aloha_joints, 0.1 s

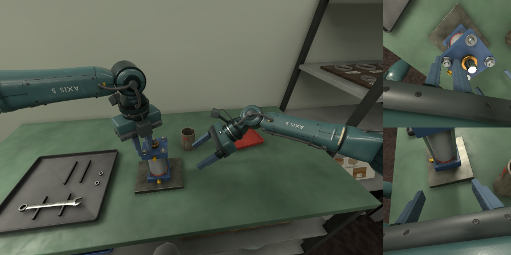R joints 73 46 -85 91 -58 53 -63, 492 -84 94, -1 77 -64, 100 0 -1, 85. L joints 103 25 -100 93 -79 86 99, 468 80 164, 0 1 -100, 53 -85 -1, 21. Torso joints 409. Base. Camera 115 -11 501, 79 -10 -61, -13 -99 0
[1.792, 0.442, -1.745, 1.629, -1.376, 1.496, 1.720, 0.19, 1.268, 0.807, -1.476, 1.585, -1.013, 0.918, -1.104, 0.78, 0.409, 0.000, 0.000, 0.000]

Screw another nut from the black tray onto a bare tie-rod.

[1.810, 0.443, -1.769, 1.634, -1.362, 1.476, 2.259, 0.19, 1.268, 0.807, -1.476, 1.585, -1.013, 0.918, -1.103, 0.78, 0.409, 0.000, 0.000, 0.000]
